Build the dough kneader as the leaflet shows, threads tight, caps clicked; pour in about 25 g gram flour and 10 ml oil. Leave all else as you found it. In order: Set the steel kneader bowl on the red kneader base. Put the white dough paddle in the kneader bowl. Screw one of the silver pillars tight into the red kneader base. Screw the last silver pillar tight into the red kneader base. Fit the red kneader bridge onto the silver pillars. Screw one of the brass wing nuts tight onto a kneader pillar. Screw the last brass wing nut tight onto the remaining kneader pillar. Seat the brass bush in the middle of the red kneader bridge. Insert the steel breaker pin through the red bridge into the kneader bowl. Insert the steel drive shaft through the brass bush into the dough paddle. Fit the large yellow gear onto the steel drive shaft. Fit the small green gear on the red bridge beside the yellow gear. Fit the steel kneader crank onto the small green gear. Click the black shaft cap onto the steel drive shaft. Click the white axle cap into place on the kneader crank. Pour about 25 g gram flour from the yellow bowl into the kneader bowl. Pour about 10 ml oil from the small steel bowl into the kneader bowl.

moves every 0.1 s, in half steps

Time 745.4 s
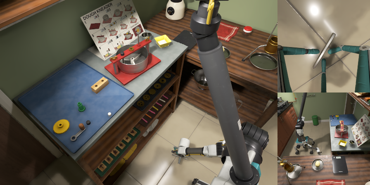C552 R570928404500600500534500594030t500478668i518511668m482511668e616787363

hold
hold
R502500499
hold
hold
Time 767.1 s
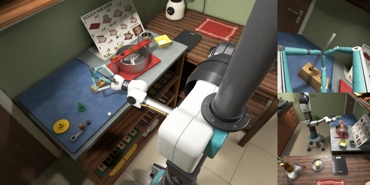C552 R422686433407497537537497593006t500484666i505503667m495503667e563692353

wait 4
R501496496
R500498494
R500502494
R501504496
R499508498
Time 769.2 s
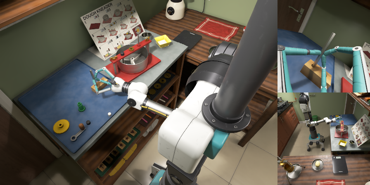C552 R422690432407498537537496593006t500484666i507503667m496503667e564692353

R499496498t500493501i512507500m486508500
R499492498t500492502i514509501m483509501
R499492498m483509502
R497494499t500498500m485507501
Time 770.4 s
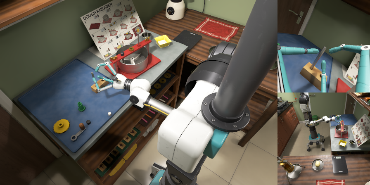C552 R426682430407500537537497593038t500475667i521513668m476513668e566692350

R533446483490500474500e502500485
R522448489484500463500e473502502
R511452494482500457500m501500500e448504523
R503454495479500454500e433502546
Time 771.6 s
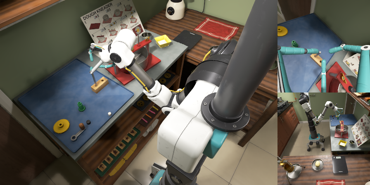C552 R429667429434571525535499594036t500475667i521513668m479512667e530684376

R491476499495484449500
R489478499499476450500e437426600
R489482499502468453500e485412645
R490488501505464456500e522398671
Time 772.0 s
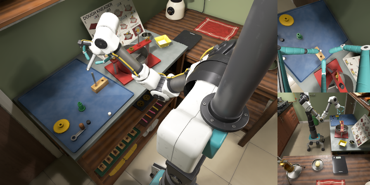C552 R427664428454587517520491598036t500475667i521513668m479512667e518672392

R494496502506458458500e531388666
R496500501504454459500e517384635
R493500498502450460500e501386604
R491500499500448460500e488390581
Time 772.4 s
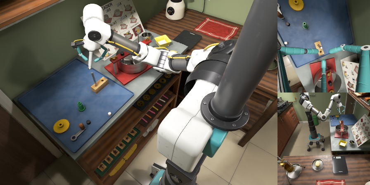C552 R428665429470595511495487599036t500475667i521513668m479512667e521653417

R489500499498446461500e477396562
R489500499495446464500e471400549
R489498499494448466500e470402539
R491498499492452469500e472404532
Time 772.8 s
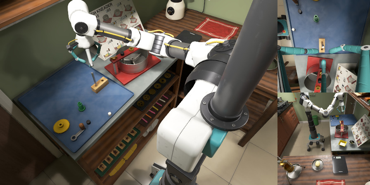C552 R427666428492600503460494591036t500475667i521513668m479512667e516636426

R494498500493464477500e479426521
hold
hold
hold
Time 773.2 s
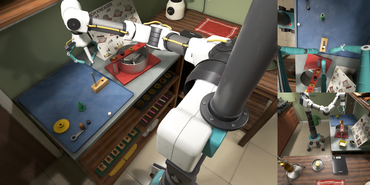C552 R427666429500600500449500586036t500475667i521513668m479512667e513627428

hold
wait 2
Re508480512
Re517450526
Re523428535
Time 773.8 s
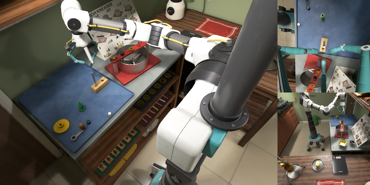C552 R427666428500600500448500586036t500475667i521513668m479512667e514624430

Re526416536
Re522414531
Re519410526
Re517410520
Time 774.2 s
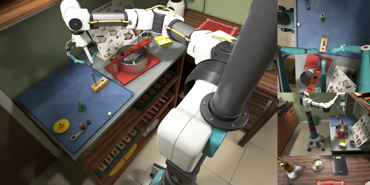C552 R427666429500600500449500586036t500475667i521513668m479512667e518610435

Re511410513
Re511410509
Re508408504
hold
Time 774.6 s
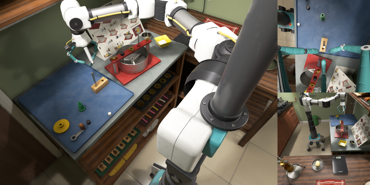C552 R427666429500600500449500586036t500475667i521513668m479512667e519595437

Re500420494
hold
hold
hold
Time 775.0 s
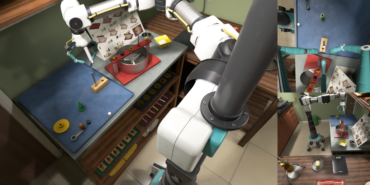C552 R427666429500600500449500586036t500475667i521513668m479512667e519584436

hold
hold
Rt500498503i502501502m499501503
Rt500484517i513507516m487508517
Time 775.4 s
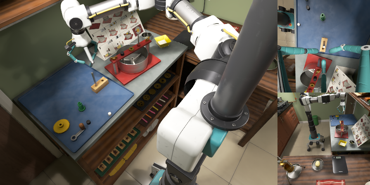C552 R427666429500600500449500586040t500473670i523514670m477513670e519584436

Rt500458529i535520529m465520529
Rt500445525i551529526m449529525
Rt500457512i543525512m457524512
Ri523513502m477514502
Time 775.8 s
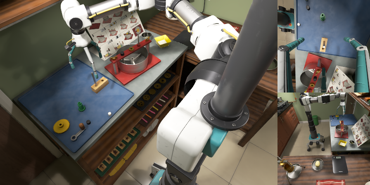C552 R427666429500600500449500586169t500411700i580546700m420546700e519584436

Rt500489499
Ri502501500
hold
R501496497500496500500t500506500i496497500m504497500
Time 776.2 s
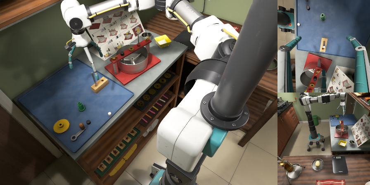C552 R427666429500600500449500586175t500404699i584548700m417549700e519584436

R501496497500486500500t500512501i491494500m509494500
R499494498500472500500t500512500i491495499m509494499
R499494496500456500500t500511499i491495499m509495499e497500499
R499496496500446500500t500511500i490495500m510495500
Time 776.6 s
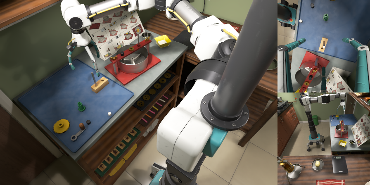C552 R427666429500600499435500576147t500422699i570540699m430540699e519584436

R499502496502448499500t500512500i489494500m511494500
R499510498503460501500t500513500i489494500m511494500
R499520498t500512500i490494500m510494500
R501522497500490500500t500512500i490494500m511494500
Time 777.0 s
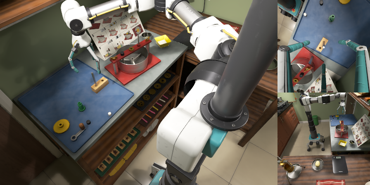C552 R427668429499600500420499560114t500438699i556532700m444532699e519585436

R501516497t500512500i490494500m511494500
Rt500512500i490494500m511494500
Rt500512500i490494500m511494500
R501498496t500512500i490494500m510494500
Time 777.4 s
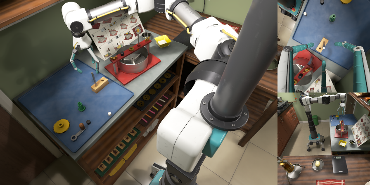C552 R427670429500600500420500559086t500453699i544526699m457525699e518587436

Rt500512500i490494500m510494500
Rt500512500i490494500m510494500
Rt500512500i490494500m510494500
Rt500512500i490494500m510494500
